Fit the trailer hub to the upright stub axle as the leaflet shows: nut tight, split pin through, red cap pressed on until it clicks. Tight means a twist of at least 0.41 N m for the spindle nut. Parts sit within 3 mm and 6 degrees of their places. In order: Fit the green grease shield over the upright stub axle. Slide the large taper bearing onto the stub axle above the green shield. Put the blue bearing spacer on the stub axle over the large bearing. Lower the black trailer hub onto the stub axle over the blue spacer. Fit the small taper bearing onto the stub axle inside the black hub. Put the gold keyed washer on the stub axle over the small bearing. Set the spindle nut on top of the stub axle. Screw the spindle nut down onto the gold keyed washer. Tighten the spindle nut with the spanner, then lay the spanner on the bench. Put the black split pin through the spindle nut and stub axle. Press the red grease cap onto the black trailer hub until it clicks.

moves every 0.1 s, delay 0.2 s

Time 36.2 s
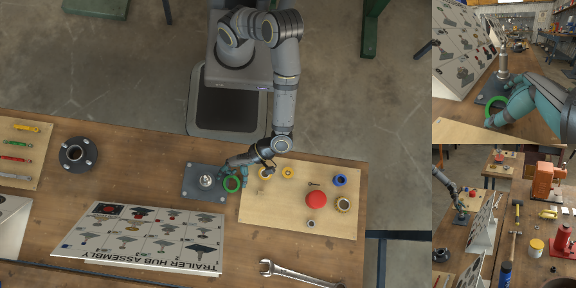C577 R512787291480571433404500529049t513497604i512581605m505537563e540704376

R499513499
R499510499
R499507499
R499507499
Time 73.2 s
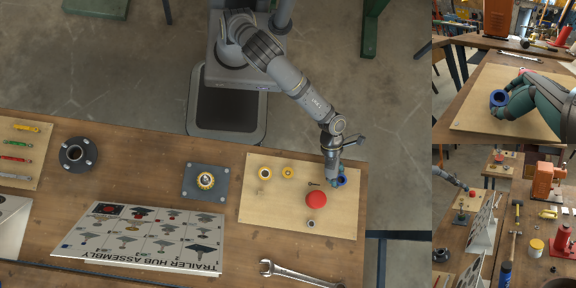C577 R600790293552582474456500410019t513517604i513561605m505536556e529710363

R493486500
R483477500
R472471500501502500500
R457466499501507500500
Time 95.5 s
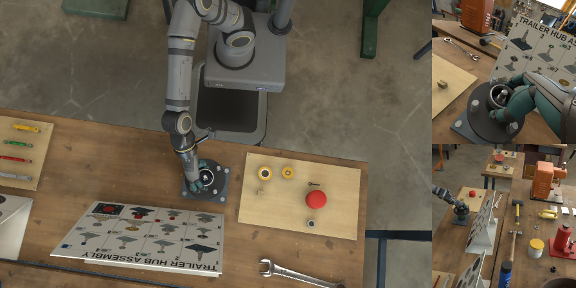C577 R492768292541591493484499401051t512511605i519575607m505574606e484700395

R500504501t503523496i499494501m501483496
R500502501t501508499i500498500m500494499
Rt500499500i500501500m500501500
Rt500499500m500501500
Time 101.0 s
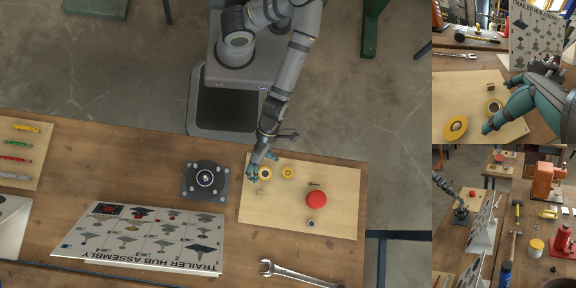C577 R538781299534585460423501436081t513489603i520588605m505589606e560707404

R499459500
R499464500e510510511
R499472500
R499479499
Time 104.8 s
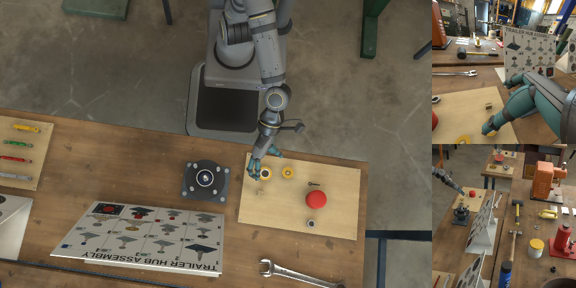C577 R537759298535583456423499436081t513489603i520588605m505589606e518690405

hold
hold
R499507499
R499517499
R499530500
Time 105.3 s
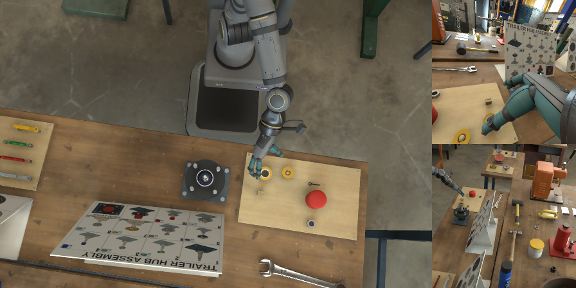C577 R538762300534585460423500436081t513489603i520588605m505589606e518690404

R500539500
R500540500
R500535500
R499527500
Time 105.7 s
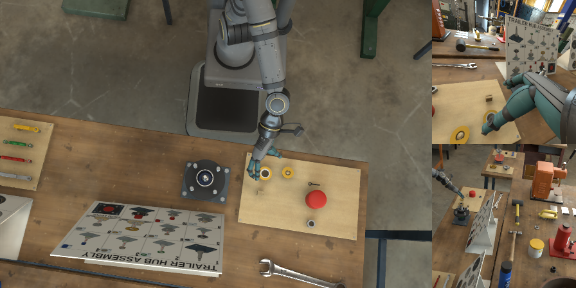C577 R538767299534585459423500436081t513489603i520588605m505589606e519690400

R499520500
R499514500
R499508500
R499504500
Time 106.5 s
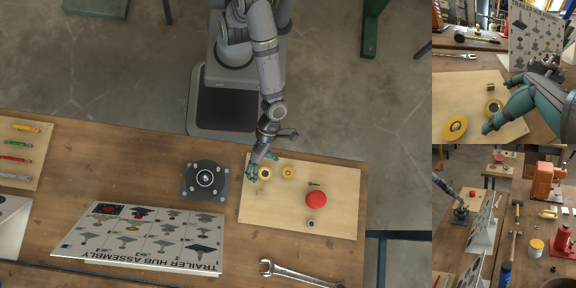C577 R538782300534585460423500436081t513489603i520588605m505589606e521692393

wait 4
Ri499502499m500495500
Ri497502499m499475496
Ri495502499m499455479
Ri495502499m500457465
Ri496502499m500475464
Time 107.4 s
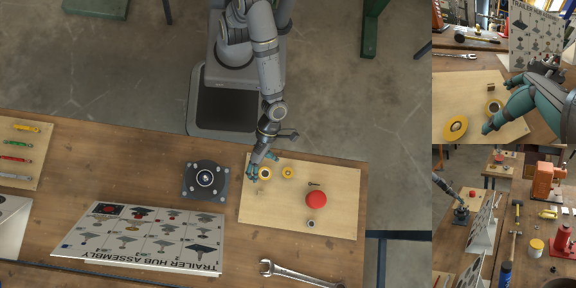C577 R538782299534585460423500436081t513489603i518587605m505580605e521692393

Rm500491480
Rm501498491
Rm500499496
Rt500502501i500497501
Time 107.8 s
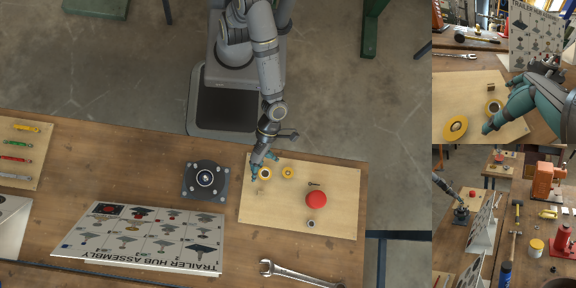C577 R538782299534585460423500436061t513489603i513589604m505537567e521692393

R500503499t500508501i500492501m500500498
R501507498t500512501i500489501
R502512497t500512501i500494501
R502516496i500495500
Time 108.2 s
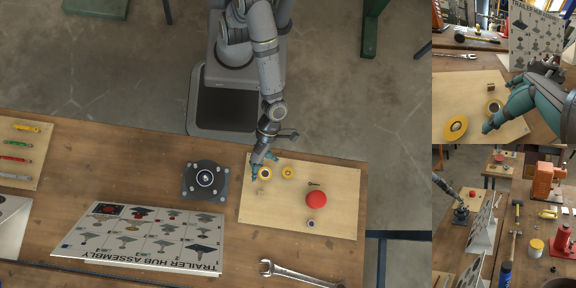C577 R539782299534585460423500436057t513491604i513585605m505536563e521692393

R501516497t500498500i500496501
R501515498t500492498i500500499
R500512499t500499499i500499500
R500510499t500500499
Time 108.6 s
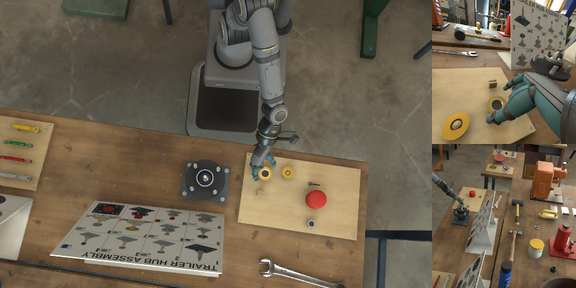C577 R539785299534585460423500436040t513504606i513577606m505537562e522693389

R499507499t500503499i500499500
Rt500503500
R499502500t500504500i500495500
Rt500502500i499500500
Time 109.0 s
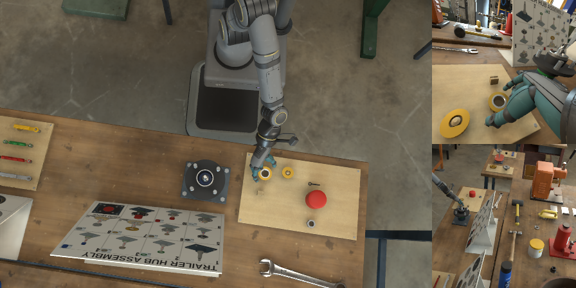C577 R540789298534585460423500436044t513500605i513576606m505537562e523694386

Ri500501500
Rt500501500i500498500
Rt500504500i500496500
Rt500504500i500496500
Rt500504500i500496500
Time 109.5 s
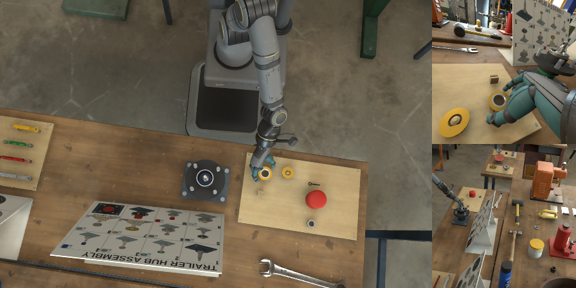C577 R539790298534585460423500436039t513504605i513574606m505537562e523694385

Rt500504500i500496500
Ri500496500
Rt500504500i500495500
Rt500504500i500495500
Rt500504500i500495500
Rt500501500i500497500
Rt500507500i501493499m500500499
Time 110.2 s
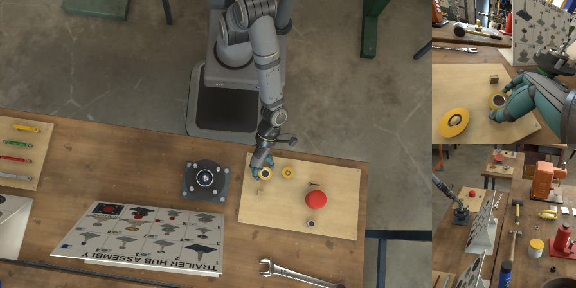C577 R539790298534585460423500436027t513511605i513565606m505536562e523694385

Rt500512498i501488497m500500497
Rt501514498i502486497
Rt501515497i501485497m500500497
Rt501515498m500500497
hold
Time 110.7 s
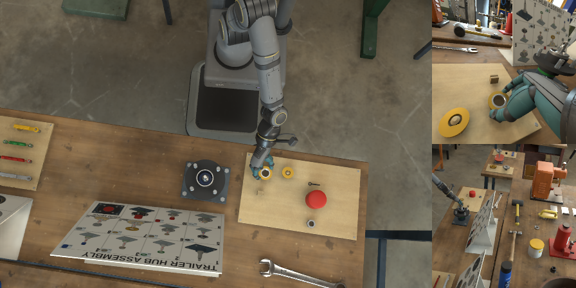C577 R540790298534585460423500436025t513512605i513563605m505537559e523694385

Rm500500497
hold
hold
R498493499m500500498
R496485499
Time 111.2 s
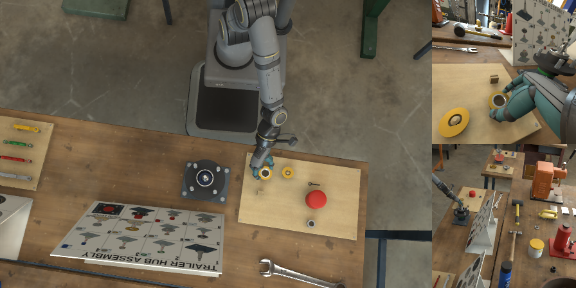C577 R539790298534585460423500436025t513512604i512563605m505537556e523694385

R491473499501502500500
R484464498501505500500m500501499
R474455496500511500500
R465450495500515500500
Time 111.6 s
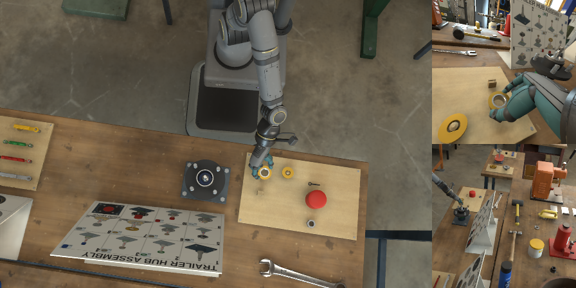C577 R538785298533585459422500437025t513512604i512563605m505537554e522693388

R457449494500519500500
R452451494500520500500
R448454493500521500500
R445457493500521500500
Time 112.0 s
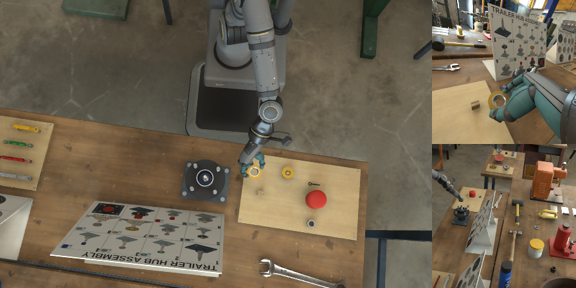C577 R527770296526585454413500451025t513512604i512563605m505538553e519691397

R442460492500521500500
R441465492500520500500
R446475492500518500500
R453486494500515500500
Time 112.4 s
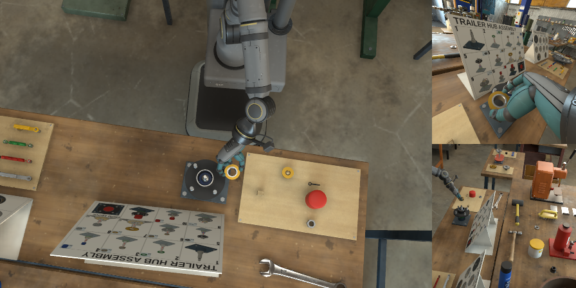C577 R508756294515585449404500472025t513512604i512563605m505538553e518690400

R466498495500512501500
R477506497500509501500
R487509498
R493508499500503500500
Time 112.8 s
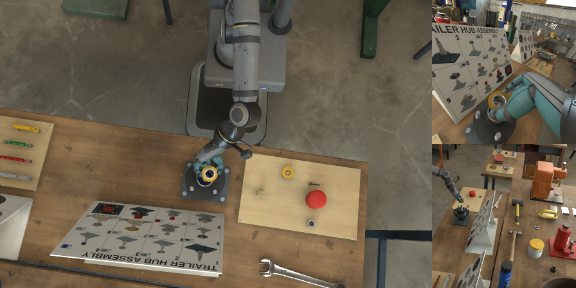C577 R494751292506585448401500488025t513512604i512563605m505538553e517691397

R497505499500502500500
hold
hold
hold
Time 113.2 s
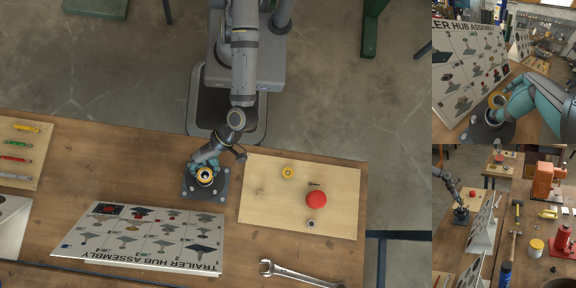C577 R491754291504585448400500493025t513512604i512563605m505538553e517691395

hold
R499501500
R498503499
R498508499
R499512499
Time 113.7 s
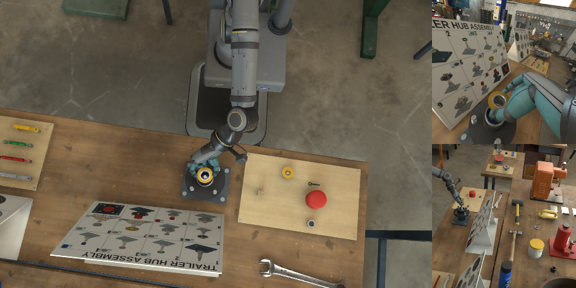C577 R492754291504585448400500493025t513512604i512563605m505538553e517691395

R499517500
R500521500
R500521500t500515498
R500519500
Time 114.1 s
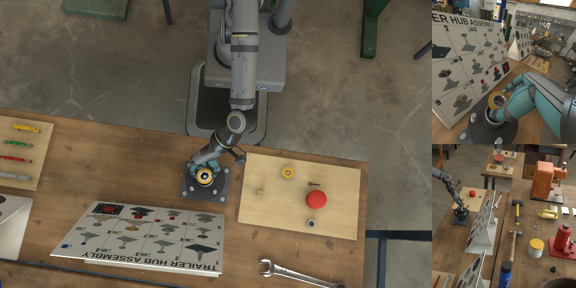C577 R491758291503585448400500493025t513512604i512563605m505538553e517692393

R499514500
R499511500
R499507500
R500505500t501511498i502489498
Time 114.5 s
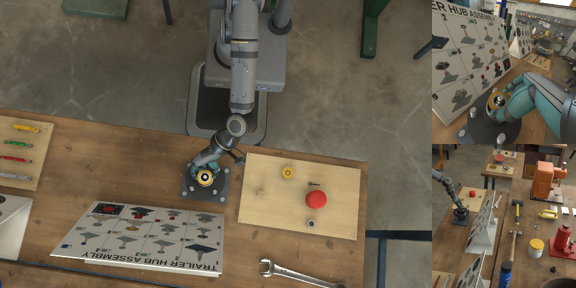C577 R491764291503585448400500493025t512512604i512563605m505538553e517692391

Rt500504500i501496500
Rt500499500i500501500
Rt500499500i499501500
Rt500499500i499502500
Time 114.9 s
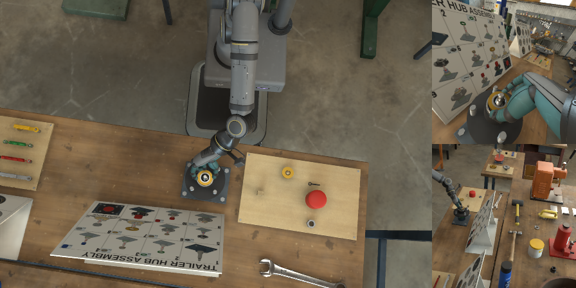C577 R491766291503585448400500493027t512511604i512564605m505538553e517692390

Rt500498500i500502500
Rt500495500i500506500m500500501
Rt501495500i501507500m500499505
Rt501497500m500500505
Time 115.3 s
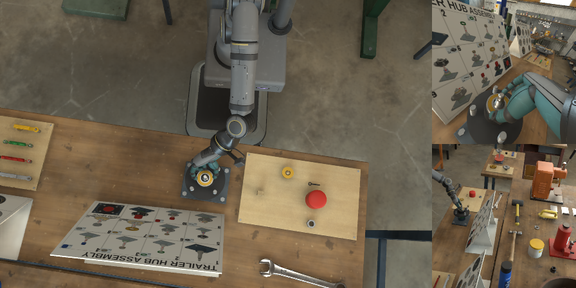C577 R491766291503585448400500493030t511509605i511566605m505538553e517692390

Ri501503500m500500505
Rm500500505
hold
hold
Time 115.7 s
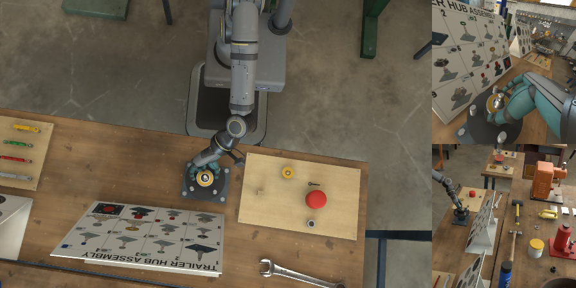C577 R491766291503585448400500493037t512505605i512572605m505537558e517692390

R502492508499499500500m500500501
R507484516t501506500i501494500
R524480524498498499500t500502500i500499500
R542484527498497499500t500507500i500493500
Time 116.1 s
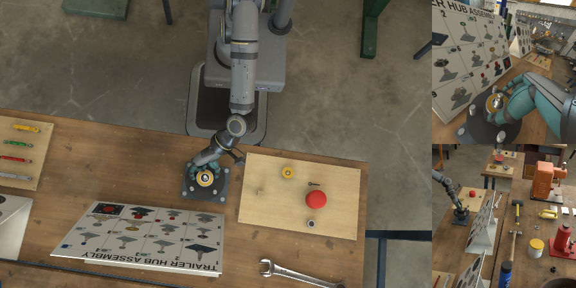C577 R492765292504585447400500492037t512505605i513573605m505537562e517692391

R558494523497497499500t500499500i500502500
R567504518497497500500i500502500
R570513511497497500500
R571519507498497500500
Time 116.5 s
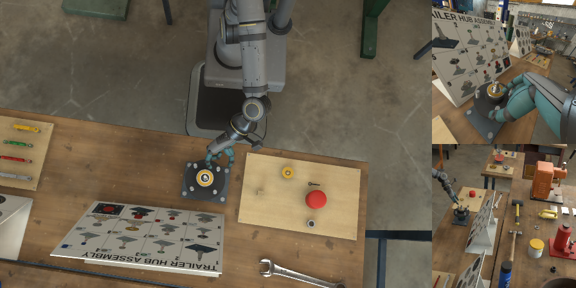C577 R505761300506583445401500489031t513509605i513569605m505537562e518690401

R571524503498496499500
R570526501498496499500
R569529500497496499500
R566530499497497499500
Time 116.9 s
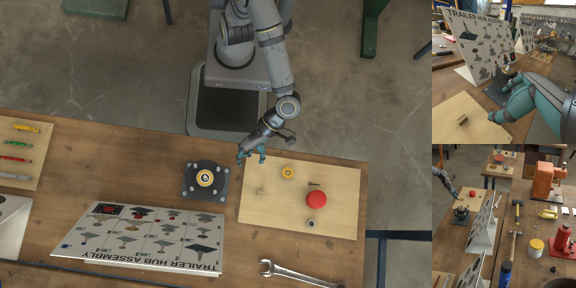C577 R528766302508582443401500486034t513508605i513571605m505537562e521691398

R558529498497497499500
R547526498498497499500e525515475
R535521498
R525517498499498499500
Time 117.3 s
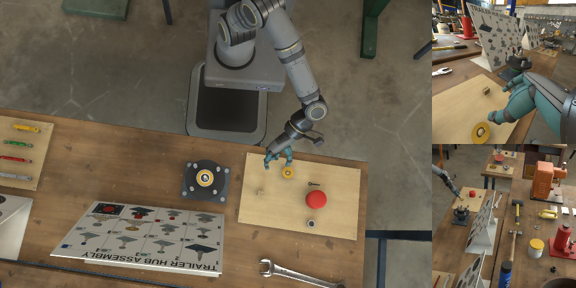C577 R549776302510580440401500483034t513508605i513571605m505537562e528695386

R515512499
R508508499
hold
hold
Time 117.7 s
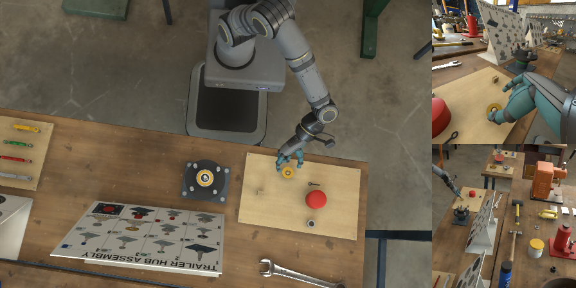C577 R558781301512579440402500481034t513508605i513571605m505537562e534698381

hold
R499500500
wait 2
R499503498
R499507497
R499513496
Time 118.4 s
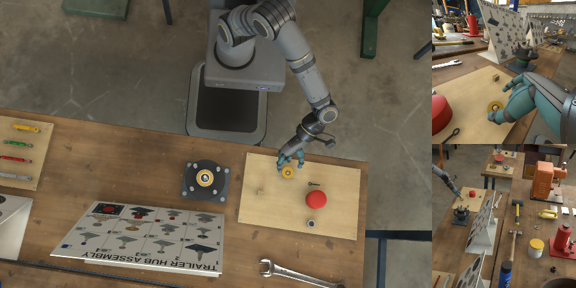C577 R558782301512579440402500481034t513508605i513571605m505537562e534699380

R500516495
R500517496
R499515497
R499512498
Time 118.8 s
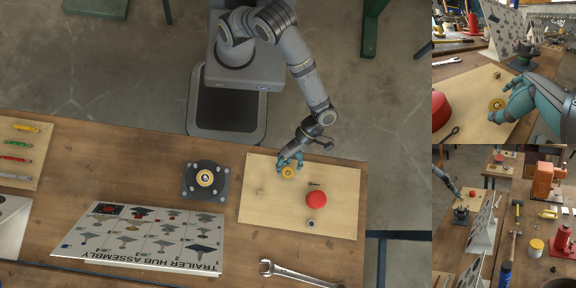C577 R559786300512579440402500481034t513508605i513571605m505537562e536700378

R499509499
R499506500
R499504500
hold
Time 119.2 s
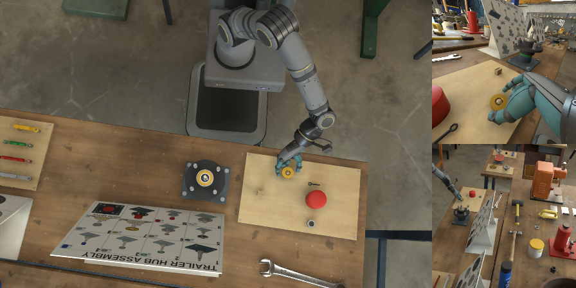C577 R559790299512579440402500481034t513508605i513571605m505537562e537702376

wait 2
Rt500503500i500498500
Rt500505500i500495500
hold
Rt500504500i500495500
